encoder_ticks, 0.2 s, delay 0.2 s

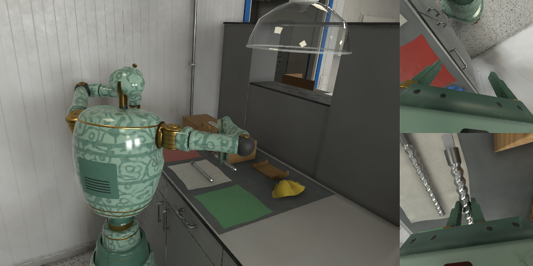R joints 93 91 -87 123 -127 109 -47, 353 -427 983, 0 -2 -100, 70 -72 1, 22. L joints 119 36 -98 119 -105 103 -131, 393 122 1070, 0 0 -100, 0 100 0, 110. Torso joints 318. Base. Camera -1015 -658 1644, 91 25 -34, 28 -96 5
3111,3080,1061,3452,608,3288,1518,22,3405,2459,929,3403,852,3225,556,110,318,0,0,2048

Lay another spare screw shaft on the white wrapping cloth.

3158,2986,976,3518,616,3249,1697,12,3406,2460,930,3404,853,3225,556,110,318,0,0,2048
